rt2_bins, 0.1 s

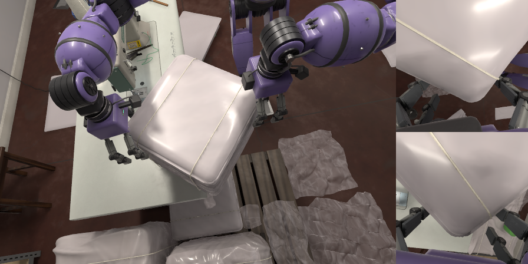R 538 -555 1043, 8 12 -99, 100 2 8, 128. L 494 -181 1034, -2 -8 -100, -100 -8 3, 128. Camera 805 -322 1642, -38 -7 -92, 15 98 -14

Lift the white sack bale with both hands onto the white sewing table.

0 127 121 128 128 128 128 0 127 120 128 128 128 128 0
